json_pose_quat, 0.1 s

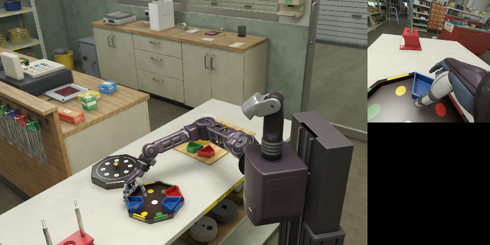R 503 -306 56, -5 49 -87, 99 14 3, 50, tips 12 -3 105, 12 81 105, 5 37 57, -8 34 50, -18 33 45. Base. Camera 450 930 1013, -12 -88 -46, -99 16 -5
{"arm": {"position": [0.503, -0.306, 0.056], "rotation": [0.183, -0.632, -0.732, -0.176], "gripper": 0.050, "thumb": [0.012, -0.003, 0.105], "index": [0.012, 0.081, 0.105], "middle": [0.005, 0.037, 0.057], "ring": [-0.008, 0.034, 0.050], "little": [-0.018, 0.033, 0.045]}, "base": [0.000, 0.000, 0.000]}

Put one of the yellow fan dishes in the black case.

{"arm": {"position": [0.498, -0.317, 0.086], "rotation": [0.164, -0.622, -0.746, -0.172], "gripper": 0.049, "index": [0.012, 0.082, 0.105], "middle": [0.005, 0.036, 0.061], "ring": [-0.009, 0.034, 0.051], "little": [-0.018, 0.034, 0.047]}}
